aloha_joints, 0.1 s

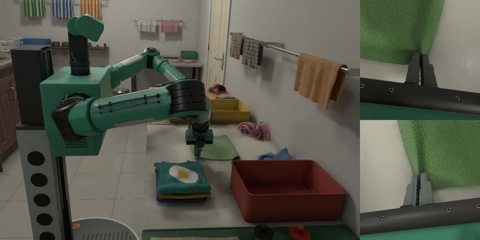R joints 111 26 -121 109 -73 46 -17, 530 -24 25, 2 32 -95, 100 -1 2, 4. L joints 111 50 -122 113 -73 54 -37, 534 193 26, 2 -32 -95, -100 0 -2, 4. Torso joints 503. Base. Camera 315 -1192 610, 11 93 -34, 99 -10 3
[1.936, 0.871, -2.136, 1.978, -1.281, 0.945, -0.642, 0.04, 1.933, 0.451, -2.117, 1.903, -1.282, 0.801, -0.301, 0.03, 0.503, 0.000, 0.000, 0.000]

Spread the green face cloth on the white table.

[1.978, 0.879, -2.109, 1.981, -1.280, 0.976, -0.636, 0.04, 1.970, 0.465, -2.085, 1.895, -1.262, 0.835, -0.318, 0.03, 0.503, 0.000, 0.000, 0.000]
